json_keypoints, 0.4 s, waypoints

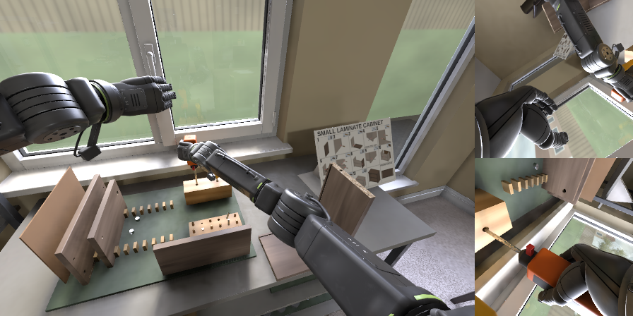R 803 -33 966, 89 -30 -35, 29 95 -9, 26, tips 13 11 105, 17 55 106, 4 43 100, -11 41 96, -24 48 90. L 606 36 1228, 98 -6 -20, 6 100 0, 40, tips 12 -13 104, 17 -66 106, 3 -66 105, -11 -66 102, -23 -68 92. Base. Head -16 34. Camera 141 -23 1369, 80 -22 -56, -27 -96 0
{"right": {"points": [696.9, 3.2, 1008.4, 796.6, -54.5, 968.0, 809.7, -11.0, 963.8], "thumb": [12.7, 11.0, 105.4], "index": [17.0, 55.2, 106.4], "middle": [4.2, 43.3, 99.9], "ring": [-10.6, 41.1, 96.2], "little": [-23.9, 48.1, 89.6]}, "left": {"points": [489.0, 43.2, 1252.7, 608.1, 65.9, 1228.2, 604.5, 6.2, 1228.3], "thumb": [12.2, -13.2, 104.2], "index": [17.4, -65.7, 105.6], "middle": [3.4, -65.6, 105.3], "ring": [-10.8, -66.0, 102.4], "little": [-23.2, -67.8, 92.0]}, "base": [0.0, 0.0, 0.000], "head": [-0.273, 0.592]}

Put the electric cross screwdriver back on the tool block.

{"right": {"points": [695.9, 3.8, 1001.5, 797.7, -47.0, 960.3, 806.6, -17.5, 957.4], "thumb": [9.9, 34.3, 103.4], "index": [16.8, 39.5, 102.0], "middle": [4.1, 32.0, 92.6], "ring": [-8.2, 33.1, 91.5], "little": [-20.8, 41.1, 87.0]}, "left": {"points": [488.8, 43.4, 1252.8, 607.9, 66.3, 1228.3, 604.3, 6.3, 1228.4], "thumb": [12.3, -12.7, 104.2], "index": [17.5, -66.0, 105.4], "middle": [3.7, -65.7, 105.3], "ring": [-10.9, -66.2, 102.4], "little": [-23.2, -67.9, 92.0]}, "base": [-0.1, -0.1, 0.000]}
